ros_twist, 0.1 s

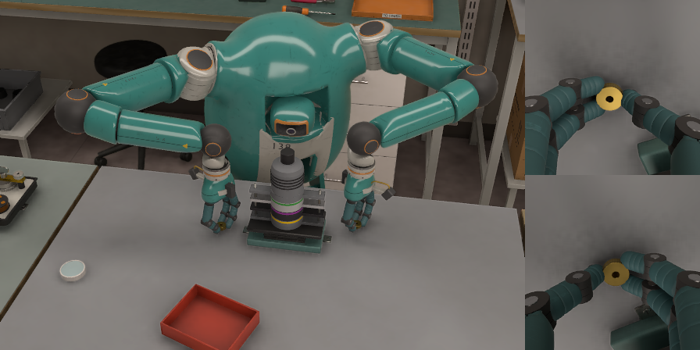R 321 -248 16, 0 0 -100, -61 79 0, 12, tips 0 -15 145, 12 15 146, -12 15 146. L 407 55 16, -1 -1 -100, 62 -79 0, 12, tips 0 15 145, 12 -15 146, -12 -13 146. Base. Camera 1516 -469 1051, -78 21 -59, 27 96 -2

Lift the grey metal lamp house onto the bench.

right_twist: {linear: {x: 0.004, y: -0.005, z: 0.012}, angular: {x: 0.00, y: 0.00, z: 0.00}}
right_gripper: {position: 0.010}
right_thumb: {thumb_x: 0.000, thumb_y: -0.050, thumb_z: 0.010}
right_index: {index_x: 0.000, index_y: 0.040, index_z: 0.010}
right_middle: {middle_x: 0.000, middle_y: 0.040, middle_z: 0.010}
left_twist: {linear: {x: 0.000, y: -0.001, z: 0.010}, angular: {x: 0.00, y: 0.00, z: 0.00}}
left_gripper: {position: 0.010}
left_thumb: {thumb_x: 0.000, thumb_y: 0.049, thumb_z: 0.010}
left_index: {index_x: 0.000, index_y: -0.040, index_z: 0.010}
left_middle: {middle_x: 0.000, middle_y: -0.040, middle_z: 0.010}
cmd_vel: {linear: {x: 0.000, y: 0.000}, angular: {z: 0.00}}
